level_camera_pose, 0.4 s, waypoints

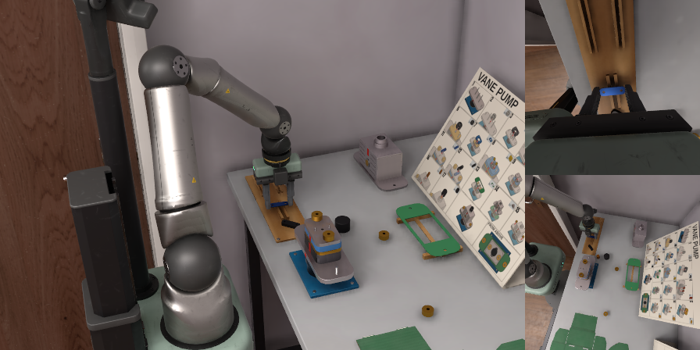R -11 1103 1598, 0 100 0, 98 0 21, 45. Base. Camera 1993, -3 54 84, 100 5 0
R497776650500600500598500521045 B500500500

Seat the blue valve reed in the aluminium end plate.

R499763646500600500598500521035
